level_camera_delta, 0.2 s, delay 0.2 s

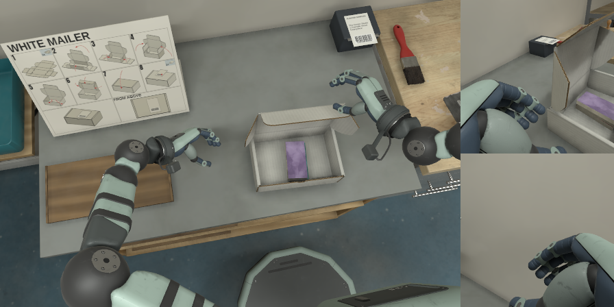R 223 675 350, -57 74 37, -14 -53 84, 35, tips 12 16 104, 18 63 105, 3 63 105, -11 63 102. L -50 813 265, 66 71 -25, -34 0 -94, 42, tips 12 -13 104, 18 -67 105, 3 -67 105, -10 -67 102. Base. Camera 1006, -1 95 31, 100 1 0

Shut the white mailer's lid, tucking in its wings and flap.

R537531513470482497502t500498500i500501500m500502500r500501500 L500500500500500500500t500500500i500500500m500500500 B500500500
